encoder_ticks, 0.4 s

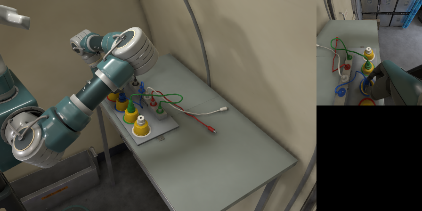R joints 120 7 -107 110 -75 98 45, 440 27 114, 57 5 -82, -43 -83 -35, 1, tips 15 36 124, 16 59 126, 6 45 63, -10 43 56, -22 37 54. Torso joints 629. Base. Camera -13 -707 794, 49 56 -67, 75 -66 0
3414,2133,828,3295,1197,3161,2565,1,15,36,124,16,59,126,6,45,63,-10,43,56,-22,37,54,629,0,0,2048

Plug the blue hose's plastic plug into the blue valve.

3412,2134,826,3292,1194,3160,2561,0,17,50,119,19,43,120,6,45,63,-10,43,56,-21,37,55,628,0,0,2048
